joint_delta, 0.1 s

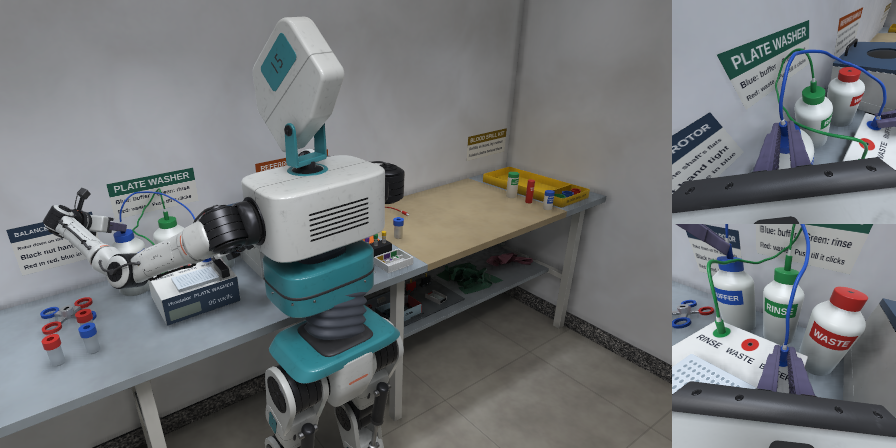R joints 91 -10 -123 93 -158 71 118, 528 140 126, 84 26 -48, 29 -96 0, 14. L joints 52 37 -3 53 80 -81 117, 674 370 240, 59 -63 -50, -74 -67 -3, 14. Torso joints 393. Base. Camera -916 566 857, 76 -50 -41, -57 -82 -4

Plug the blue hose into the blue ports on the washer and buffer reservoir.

R500505506487542463472486 L522495478469478485504486 T497 B500500500
